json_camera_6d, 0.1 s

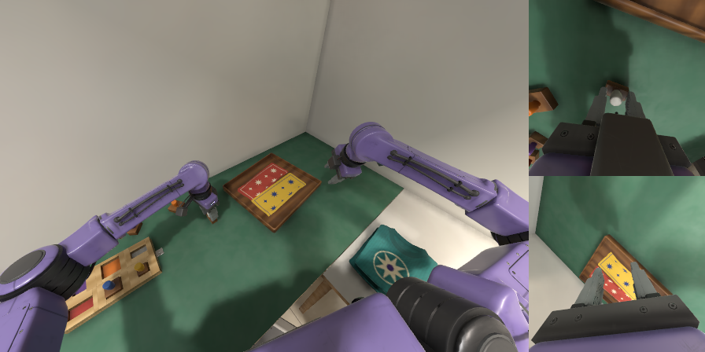R 234 -9 615, -8 35 93, 9 93 -34, 49. L -205 143 669, 0 70 71, 80 43 -43, 36. Base. Camera 619, 0 -70 -72
{"right": {"position": [0.234, -0.009, 0.615], "rotation": [0.992, -0.054, 0.110, 0.089, 0.935, -0.343], "gripper": 0.049}, "left": {"position": [-0.205, 0.143, 0.669], "rotation": [0.606, -0.568, 0.557, 0.796, 0.431, -0.425], "gripper": 0.036}, "base": [0.000, 0.000, 0.000]}

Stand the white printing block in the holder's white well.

{"right": {"position": [0.234, -0.009, 0.614], "rotation": [0.992, -0.056, 0.110, 0.091, 0.935, -0.343], "gripper": 0.049}, "left": {"position": [-0.205, 0.145, 0.672], "rotation": [0.605, -0.568, 0.557, 0.796, 0.432, -0.424], "gripper": 0.036}, "base": [0.000, 0.000, 0.000]}
